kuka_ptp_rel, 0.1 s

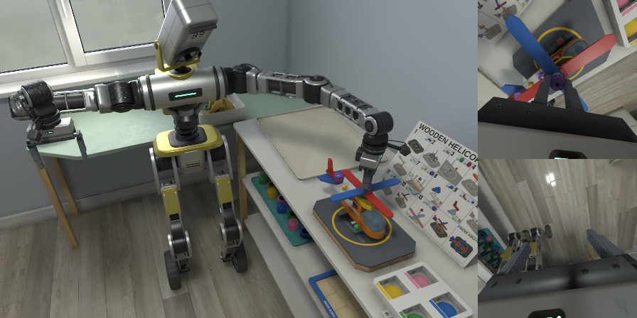R joints 133 82 -104 110 106 -114 31, 330 -399 339, 0 0 -100, 0 -100 0, 110. L joints 94 47 -93 41 92 -91 38, 551 478 199, 0 0 -100, 70 -72 0, 27. Torso joints 394. Base. Camera 1312 -118 917, -80 20 -57, 27 96 -4

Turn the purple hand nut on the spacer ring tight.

L: PTP_REL {A1 -0.10, A2 0.04, A3 0.20, A4 0.00, A5 -0.15, A6 0.01, A7 -11.53}
L: GRIP(17.0)
